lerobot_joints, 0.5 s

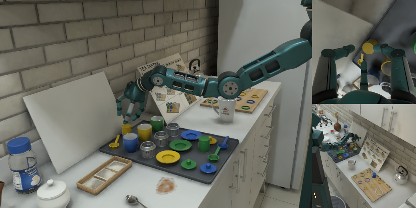R joints 26 53 53 -19 -45 -150, 707 -334 95, 36 -18 -91, -61 69 -38, 54, tips 0 -35 153, 31 18 153, -30 17 152. Torso joints 692. Base. Camera 900 746 539, -27 -90 -34, -95 30 -5
{"j1.pos": 25.9, "j2.pos": 53.4, "j3.pos": 52.6, "j4.pos": -19.1, "j5.pos": -45.5, "j6.pos": -150.4, "grip.pos": 37, "thumb_x.pos": 0.0, "thumb_y.pos": -35.2, "thumb_z.pos": 152.6, "index_x.pos": 31.0, "index_y.pos": 17.9, "index_z.pos": 152.8, "middle_x.pos": -30.2, "middle_y.pos": 17.4, "middle_z.pos": 152.5, "t1.pos": 692.3, "forward.pos": 0.0, "left.pos": 0.0, "turn_left.pos": 0.0}

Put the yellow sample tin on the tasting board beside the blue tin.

{"j1.pos": 26.0, "j2.pos": 53.2, "j3.pos": 47.6, "j4.pos": -21.7, "j5.pos": -40.6, "j6.pos": -147.0, "grip.pos": 38, "thumb_x.pos": 0.0, "thumb_y.pos": -36.2, "thumb_z.pos": 152.6, "index_x.pos": 30.2, "index_y.pos": 17.9, "index_z.pos": 152.8, "middle_x.pos": -30.6, "middle_y.pos": 18.1, "middle_z.pos": 152.4, "t1.pos": 692.3, "forward.pos": 0.3, "left.pos": 0.0, "turn_left.pos": 0.0}
